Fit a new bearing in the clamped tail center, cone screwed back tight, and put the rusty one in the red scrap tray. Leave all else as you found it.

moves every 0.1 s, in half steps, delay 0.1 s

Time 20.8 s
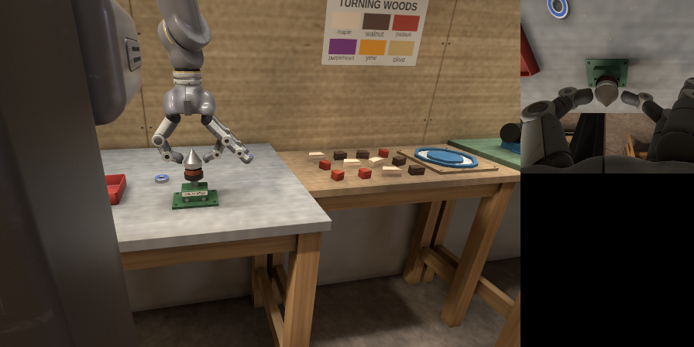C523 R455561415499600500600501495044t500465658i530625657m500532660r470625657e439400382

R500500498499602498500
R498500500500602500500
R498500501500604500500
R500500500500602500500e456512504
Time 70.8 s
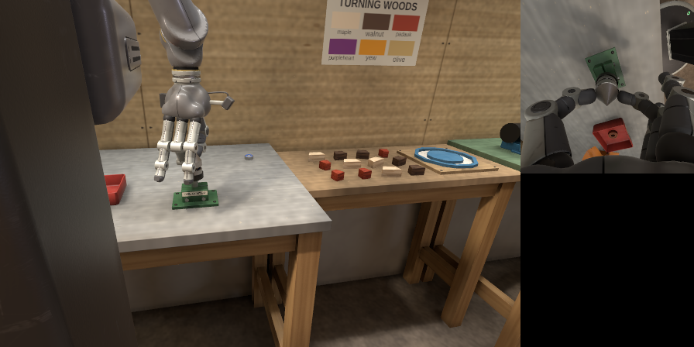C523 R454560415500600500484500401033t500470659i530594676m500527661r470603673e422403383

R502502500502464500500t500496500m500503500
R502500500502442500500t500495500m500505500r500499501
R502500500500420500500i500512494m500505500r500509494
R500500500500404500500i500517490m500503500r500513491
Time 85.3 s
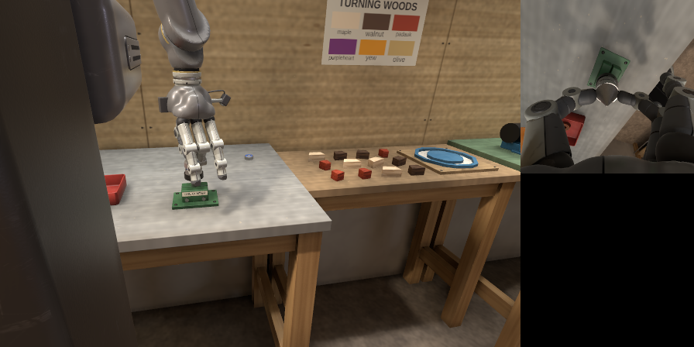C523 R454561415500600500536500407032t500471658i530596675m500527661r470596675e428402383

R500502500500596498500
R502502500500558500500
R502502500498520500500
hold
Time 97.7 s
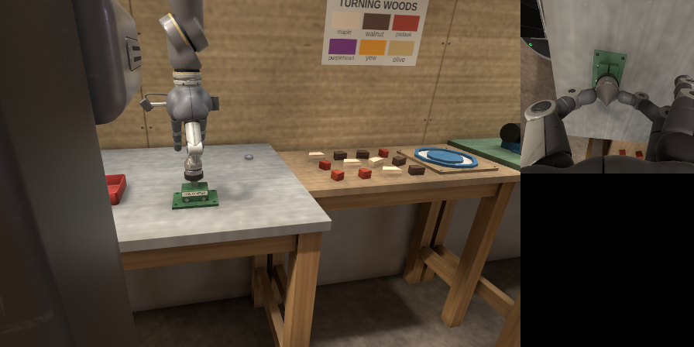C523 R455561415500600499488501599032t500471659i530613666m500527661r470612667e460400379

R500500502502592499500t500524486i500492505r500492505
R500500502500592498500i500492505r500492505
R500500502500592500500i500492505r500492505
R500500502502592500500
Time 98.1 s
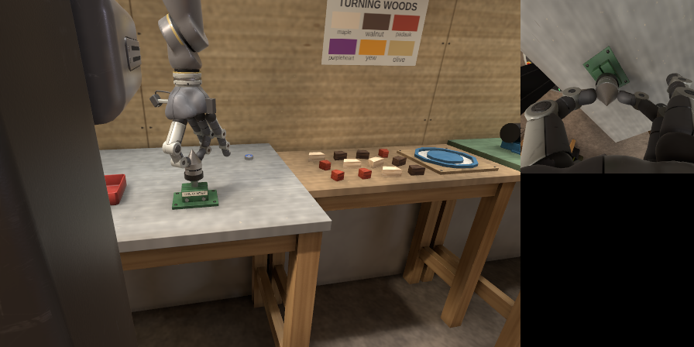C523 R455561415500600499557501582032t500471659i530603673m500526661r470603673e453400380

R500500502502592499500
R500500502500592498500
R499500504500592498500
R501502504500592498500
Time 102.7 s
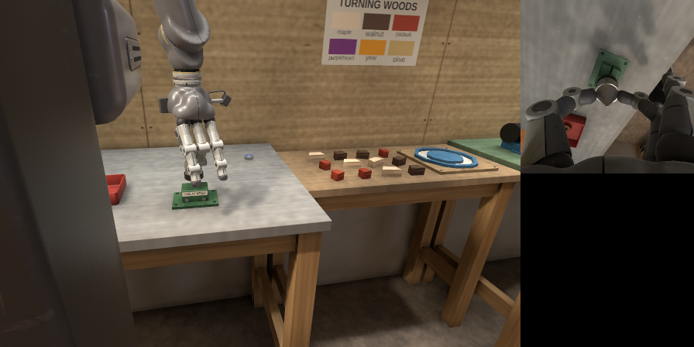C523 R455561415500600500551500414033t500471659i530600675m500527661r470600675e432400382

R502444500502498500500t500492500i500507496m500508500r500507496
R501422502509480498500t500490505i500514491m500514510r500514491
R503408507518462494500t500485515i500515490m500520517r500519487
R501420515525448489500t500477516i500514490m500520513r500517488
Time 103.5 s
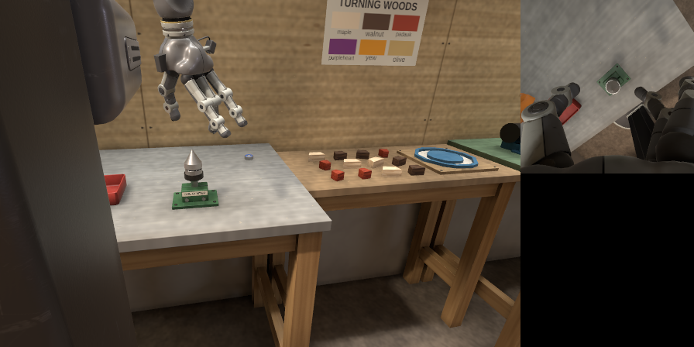C523 R455534421504597526586510450108t500434677i530622659m500565678r470623658e439381358

R502474527515470487500t500482499r500502498
R500486516510484494500t500490499r500504496
R500494508
hold
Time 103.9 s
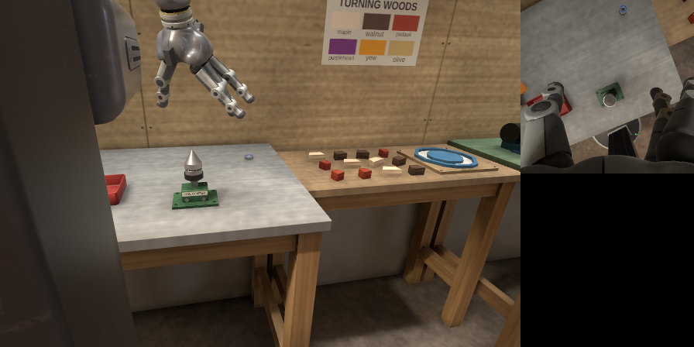C523 R456528427505592539597505475152t500408676i530624657m500590678r470622660e446378353

hold
hold
hold
hold
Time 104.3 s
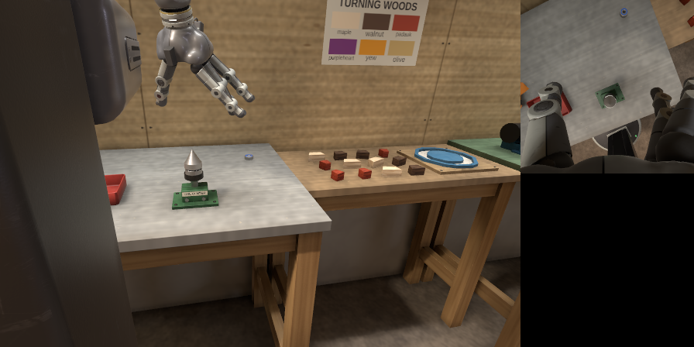C523 R456528427505592539597505475152t500407676i530624657m500590678r470622660e446378353

hold
hold
hold
hold
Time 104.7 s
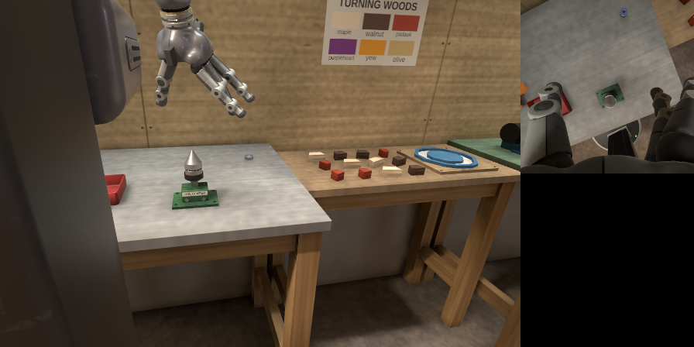C523 R456528427505592539597505475152t500407676i530624657m500590678r470622660e447378353

hold
hold
hold
hold
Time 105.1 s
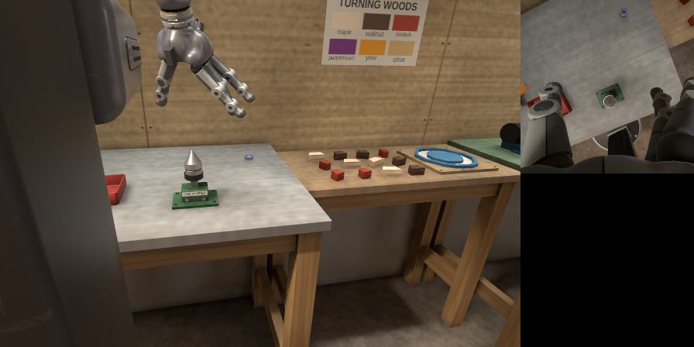C523 R456528427505592539597505475152t500407676i530624657m500590678r470622660e447378353

done
